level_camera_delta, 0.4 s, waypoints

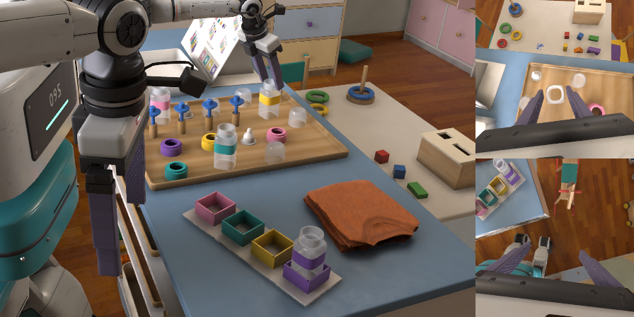R -118 437 546, 0 100 0, -6 0 -100, 128. L 130 641 1496, 32 91 25, 61 0 -79, 58. Base. Camera 760, 3 52 85, 100 -5 0

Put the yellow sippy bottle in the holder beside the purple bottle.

L500500500500500500475 B500500500
